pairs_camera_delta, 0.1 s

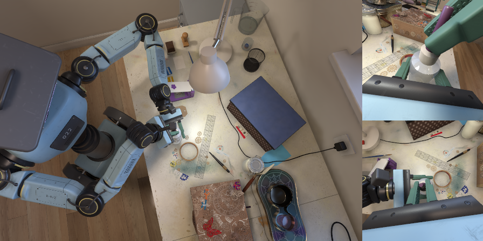R -28 40 942, 51 -4 86, 46 86 -24, 16. L -20 77 1021, 33 93 17, -93 35 -8, 53. Camera 1099, 0 -27 -96

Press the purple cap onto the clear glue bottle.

R: position x=+0 y=+0 z=-1 rotation rx=+0.1 ry=-0.3 rz=+0.1 grip=-15 | L: position x=+1 y=+0 z=+3 rotation rx=+0.2 ry=-0.7 rz=-0.1 grip=-6
